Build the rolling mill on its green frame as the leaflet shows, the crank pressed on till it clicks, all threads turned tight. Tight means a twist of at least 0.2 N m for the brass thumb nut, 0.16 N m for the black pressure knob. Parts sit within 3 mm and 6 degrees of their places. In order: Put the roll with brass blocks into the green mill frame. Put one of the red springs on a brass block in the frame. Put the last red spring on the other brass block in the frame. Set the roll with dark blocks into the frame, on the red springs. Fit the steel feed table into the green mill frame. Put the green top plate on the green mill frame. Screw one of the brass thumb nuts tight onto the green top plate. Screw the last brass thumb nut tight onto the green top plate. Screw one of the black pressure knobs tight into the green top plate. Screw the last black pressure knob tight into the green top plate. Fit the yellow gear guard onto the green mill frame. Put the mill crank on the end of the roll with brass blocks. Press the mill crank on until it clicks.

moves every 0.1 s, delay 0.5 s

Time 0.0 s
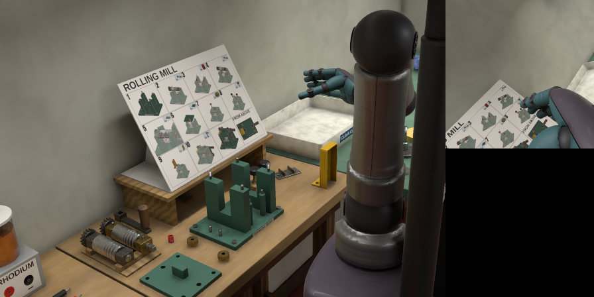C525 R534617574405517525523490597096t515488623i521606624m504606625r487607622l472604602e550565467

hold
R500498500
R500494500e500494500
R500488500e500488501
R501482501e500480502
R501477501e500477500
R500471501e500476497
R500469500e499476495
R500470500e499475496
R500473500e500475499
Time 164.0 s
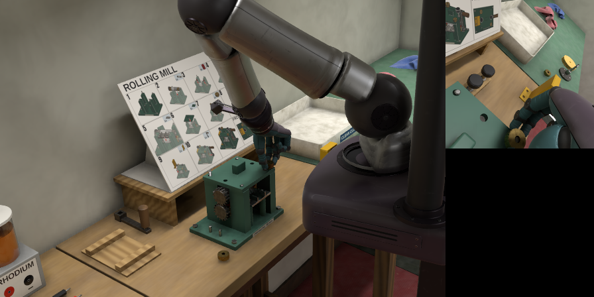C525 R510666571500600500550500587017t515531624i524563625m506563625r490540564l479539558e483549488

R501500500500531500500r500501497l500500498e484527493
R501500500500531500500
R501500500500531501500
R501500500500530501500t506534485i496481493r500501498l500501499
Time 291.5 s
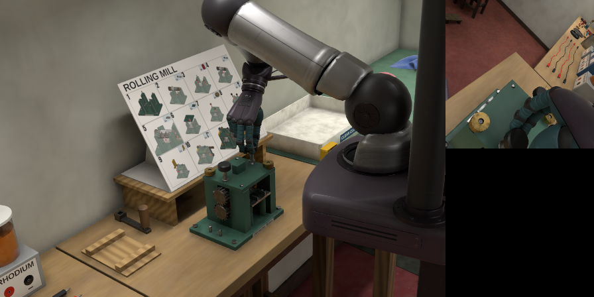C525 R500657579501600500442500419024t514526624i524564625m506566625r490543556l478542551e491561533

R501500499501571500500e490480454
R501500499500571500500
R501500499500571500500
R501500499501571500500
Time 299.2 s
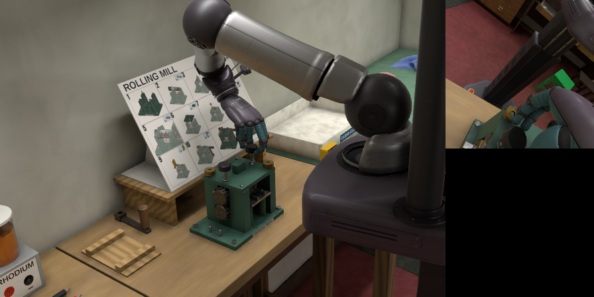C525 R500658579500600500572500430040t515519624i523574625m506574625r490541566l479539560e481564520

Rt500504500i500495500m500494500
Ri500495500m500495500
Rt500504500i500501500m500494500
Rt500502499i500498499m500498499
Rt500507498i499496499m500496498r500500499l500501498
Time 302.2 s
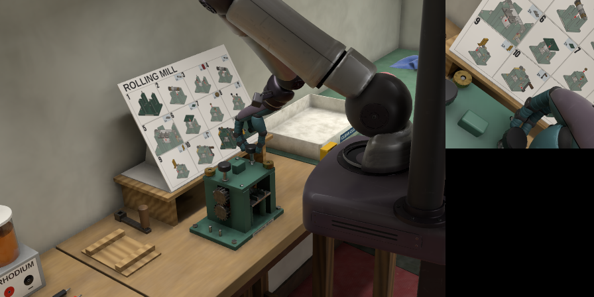C525 R500658580500600499436500577024t515526624i524566625m506565625r490542556l478542551e489545507

R499499500501562499500
R499499500500565499500
R499499500499567499500
R499500500499568500500t503514496m500495498r500501500e490522532
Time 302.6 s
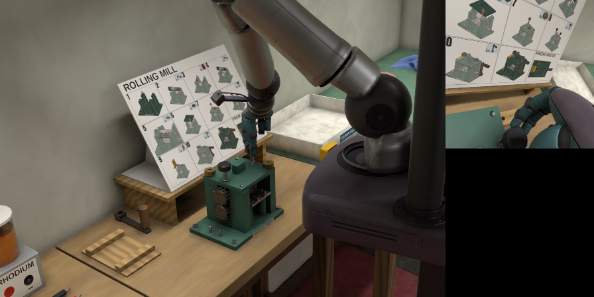C525 R500658579499600499507501600024t515527624i524567625m506565625r490542556l478542551e494537499

R499500500499568500500
R499500500499569500500
R499500501499569500500
R500500501499569500500
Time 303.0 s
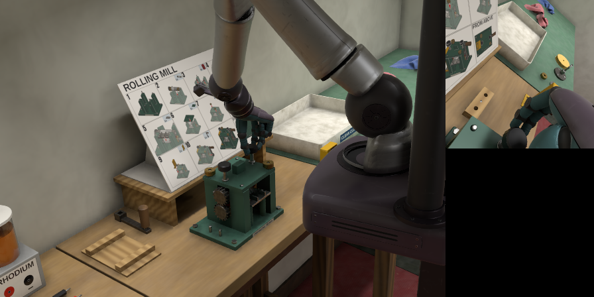C525 R500658579500600501575499566024t515526624i524566625m506565625r490542556l478542551e497536507

R500499502499568501500e507523543
R500499502500568501500
R501499502500562501500
R501500501500553500500
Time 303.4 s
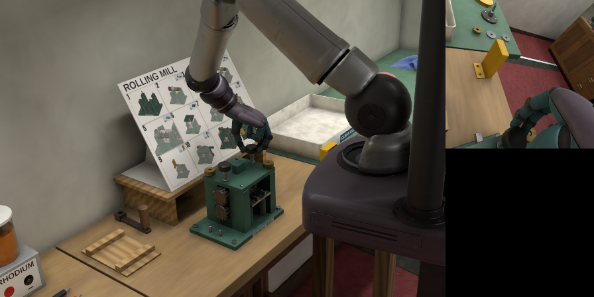C525 R500658579500600501599500489024t516526624i524567625m506565625r490543556l478542551e493546519

R501499501500536500500
hold
R501499501500506501500
hold
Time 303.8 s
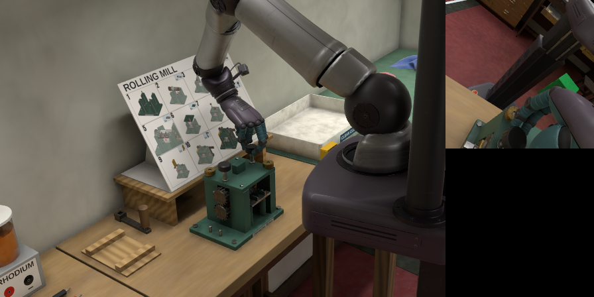C525 R500658579500600500560500420024t516526624i524567625m506565625r490543556l478542551e496552532

hold
hold
hold
hold
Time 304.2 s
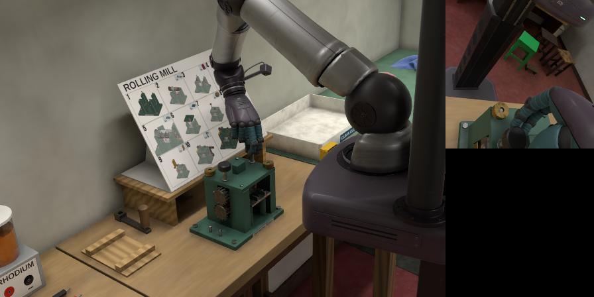C525 R500658579501600500532500405024t516526624i524566625m506565625r490543556l478542551e498553536

R502499501
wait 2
Rt501512497
Rt500505499i500497499m500497499
Rt500499500i500501500m500501500
Rt500497500i500503500m500503500
Rt500495500i500504500m500504500
Rt500494500i500505500m500507500r500499502l500499501
Rt500496500m500506500r500499504l501498505
Rm500503500r500497505l500499503
Rr500499506l501498505
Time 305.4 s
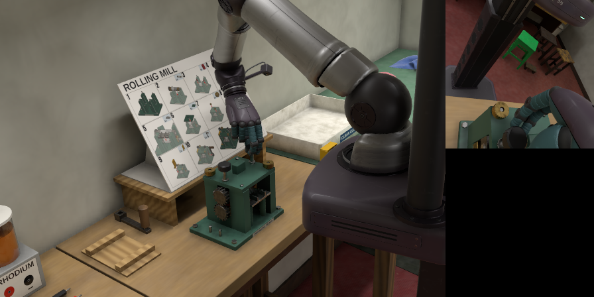C525 R500658580500600500532500405027t515526624i524568625m506567625r490543556l478542551e499553536

R500500499500490500500l500499504
R500500499500475500500r500501503l501499504
R500500499500456500500r500500502
R500499499500442500500
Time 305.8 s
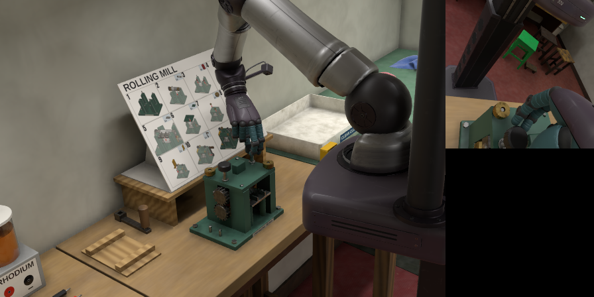C525 R500658580500600500532500405038t515520624i524574625m506574625r490542559l478540554e499553536

R500499498500433500500r500499501l500500501
R501499498500429500500r500499501
R501499499501427500500r500500501e497474458
R501498499501427500500
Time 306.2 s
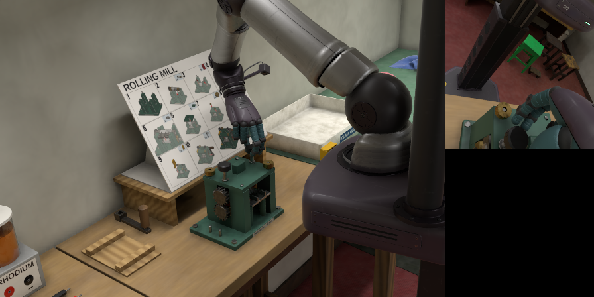C525 R500658580500600500548500412039t515520624i524574625m506574625r490541564l479539558e496553533

R500498499501427500500
R500499499501427499500
R501499499501427499500e513476469
R501500499500427500500
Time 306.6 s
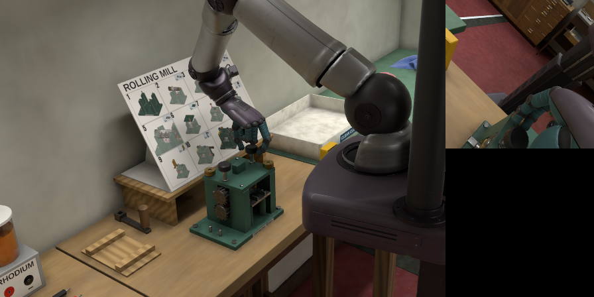C525 R500658580499600499596500472039t515520624i524574625m506574625r490540566l478539560e493547520

R501500499500431500500
R501501497499435500500
R501501496499438500500e473521475
R501500496499437501500e474525494
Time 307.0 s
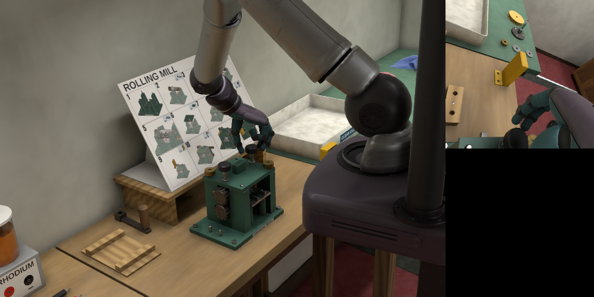C525 R500658580500600500583500556039t515520624i524574625m506574625r490540566l478539560e497537507

R502498499500434501500
R502497501501431502500
R502498501501429502500e502517554
R503499501500428502500
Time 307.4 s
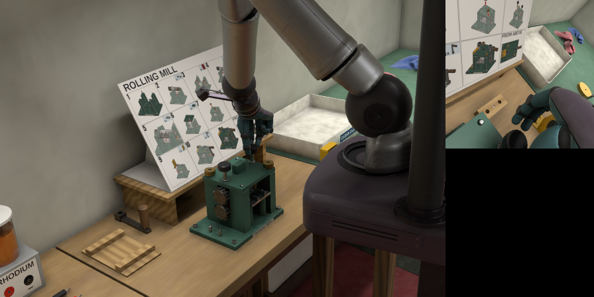C525 R500658580501600500515500599039t515520624i524574625m506574625r490540566l478539560e494537499

R503499501500428501500
R503499500499428501500e510522551
R503499500499427501500
R503499500499427501500
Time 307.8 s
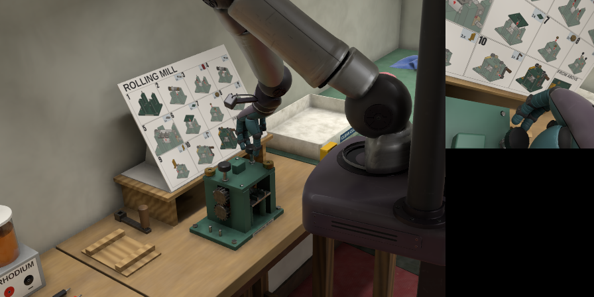C525 R500658579501600500440501580039t515520624i524574625m506574625r490540566l478539560e490544509

R503499500499427501500
R502499501499428500500
R501499500499428500500
R501499500499428500500e486524501
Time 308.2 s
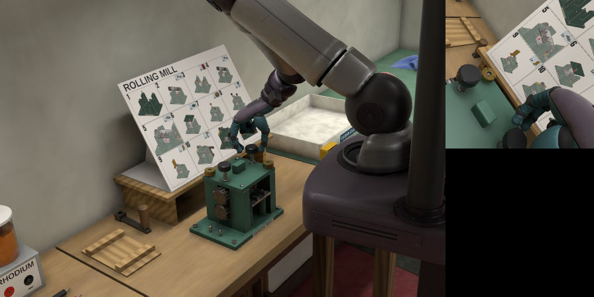C525 R499658580501600501400501505039t515520624i524574625m506574625r490540566l478539560e493551526

R501499500499428500500
R500500500499428500500
R500499499500430500500e477513475
R500499499500439500500
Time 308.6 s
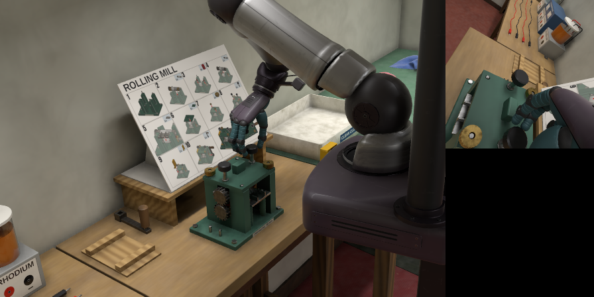C525 R500658580500600501432501426039t515520624i524574625m506574625r490540566l478539560e493559534

R500499499500451500500
R500499500500470499500
R501500500
hold
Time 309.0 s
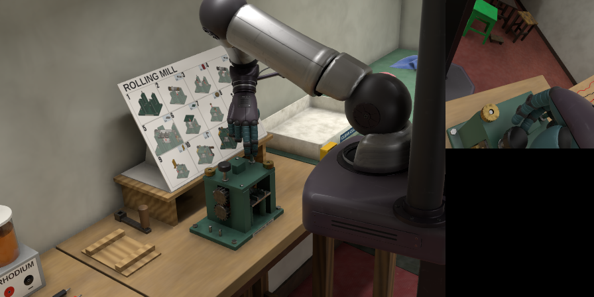C525 R500658580500600500513500401039t515520624i524574625m506574625r490540566l478539560e486565529

hold
hold
hold
hold
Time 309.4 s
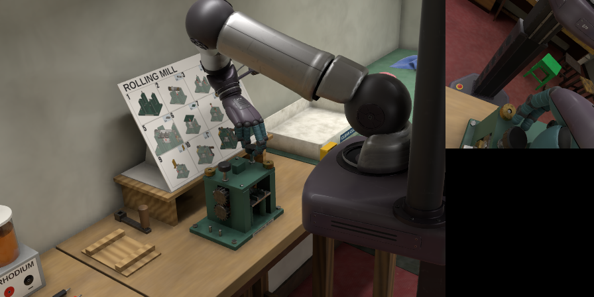C525 R500658580500600500562500422039t515520624i524574625m506574625r490540566l478539560e482565522

R501500499
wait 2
Ri500499500m500499500
Rt500504501i500495500m500495500
hold
Rt500504500i500495500m500495500
Rt500505500i500495500m500495500
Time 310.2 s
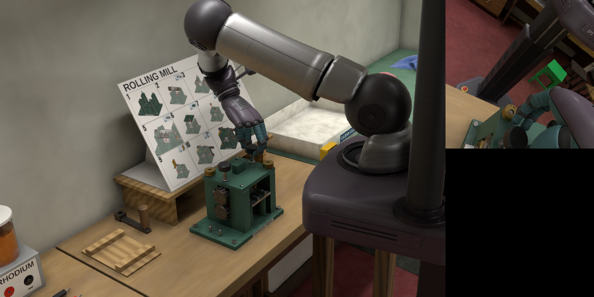C525 R500658580500600500563500422039t515520624i524574625m506574625r490540566l478539560e482565522

Rt500505500i500495500m500495500
Ri500499500m500499500
Rt500504499i499497499m500498499
Rt500509497i499495498m500496498r500500497l501500498
Rt501514496i499492498m500493497
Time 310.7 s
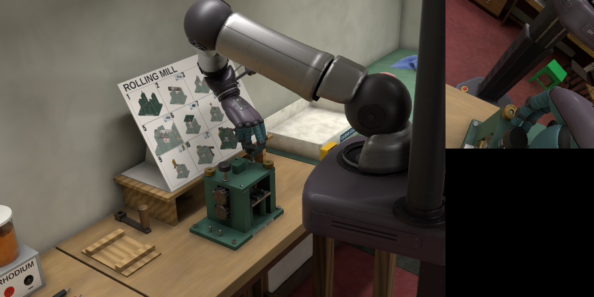C525 R500658579500600500563500422028t515524624i524568626m506568625r490540566l478539560e482565522

Rr500500497l501500497
R501499499500509500500i499492498m499493498r500500497l501500497
R500499499500523500500r500500497
R501499499500541501500t501514497r500500497l500500498
R501500500500557501500t501512497i499493498m500495498r500500497l500500498
R501500500500567501500t501510498i499494499m500496499l500500498
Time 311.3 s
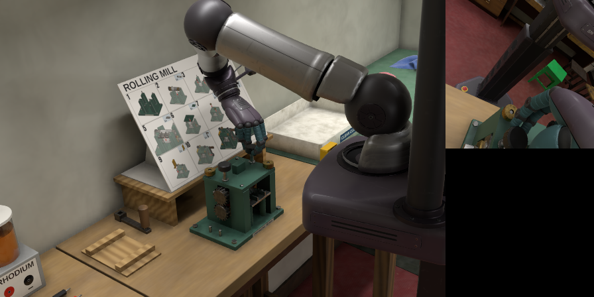C525 R500658579500600500563500422025t515527624i524567625m507567625r490540564l479539558e482565522

R501499500500571500500r500501497l500501498
R501499499500572500500l500501498
R501500499500572500500t501512497i498493498m500494498
R501500499500572501500t502513497r499501499l500501499
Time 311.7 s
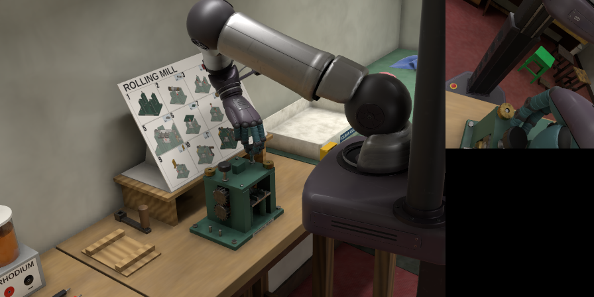C525 R500658579500600500536500407025t515526624i524566625m506566625r490540560l479539555e485566528

R501499499500572501500t502511497i499495498m500496498l500501499e504478487
R501499499500572500500i499495499m500496499r500501499
R501500499500572500500t502512497i499494499r500502499l500501499
R501499499500572500500t502513497m500495499
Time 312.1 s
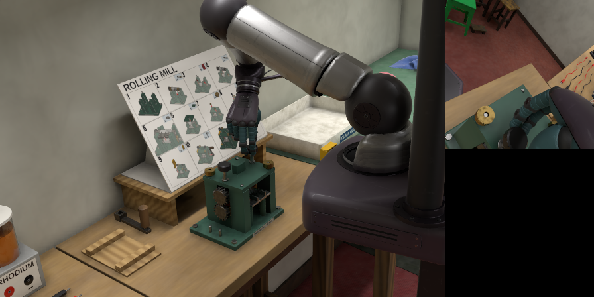C525 R500658579501600500454500411025t515526624i524566626m506566625r490541557l479540552e491561533

R501499498501573500500t502515496i499493498m500494498e491478451
R501499498501573500500
R500500498501572499500e487485437
R500500498500570499500
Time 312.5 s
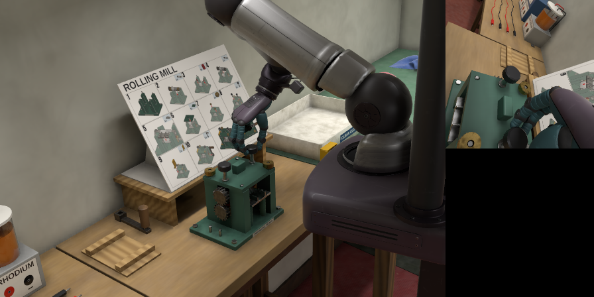C525 R500658580500600500402500478025t515526624i524566625m506566625r490542556l478541551e492553527

R500500498500568499500
R500500498500566500500
R500499499501565499500
R500499500501564499500
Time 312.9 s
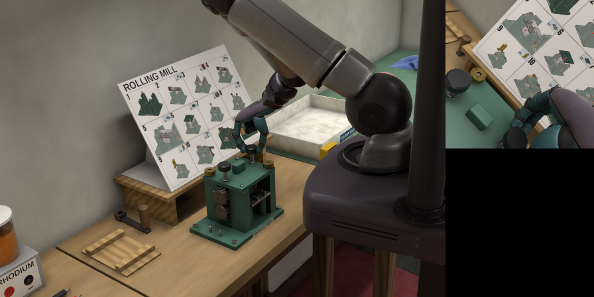C525 R500658580500600500421500562025t515526624i524566625m506566625r490543556l478542551e489546510

R499499500500566499500
R499499499500569499500e505503526
R499499499499571499500
R499499499499572500500
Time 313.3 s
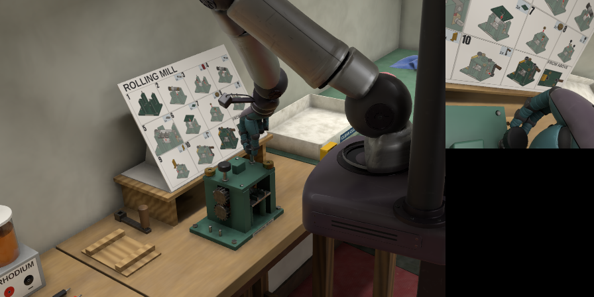C525 R500659579499600499492501600025t515527624i524567625m506566625r490543556l478542551e493538498

R499499500499572500500
R499499500499572500500
R499499500499572500500e496529544
R500500500499572501500
